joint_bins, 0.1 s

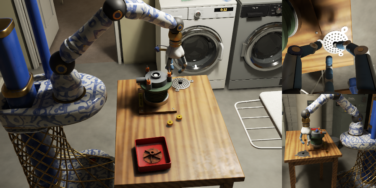R joints -5 43 18 81 -14 59 -20, 580 150 900, -1 0 -100, 70 71 -1, 39, tips 0 -27 147, 24 14 147, -24 14 147. Torso joints 508. Base. Camera 410 -1197 1784, -1 80 -61, 100 -3 -4

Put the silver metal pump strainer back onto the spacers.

126 137 128 119 127 128 126 70 128 128 128 128 128 128 128 128 128 128 128 128 128
